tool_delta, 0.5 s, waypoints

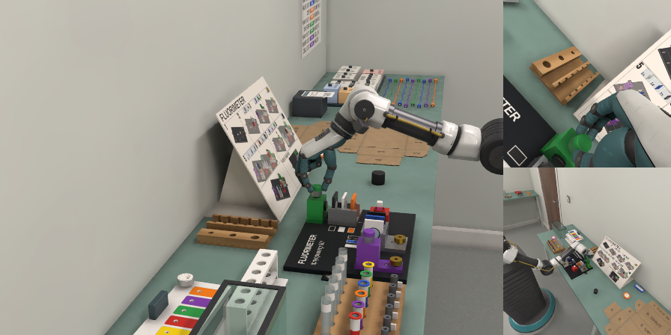R 137 585 1497, -1 100 0, -100 -1 1, 16, tips 15 30 124, 24 61 125, 7 61 125, -10 43 56, -22 42 51. Base. Camera 670, -1 34 94, 100 3 0

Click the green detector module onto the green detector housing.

R499496517500500500484t503531487i498486495m498483492r500500500l501499501
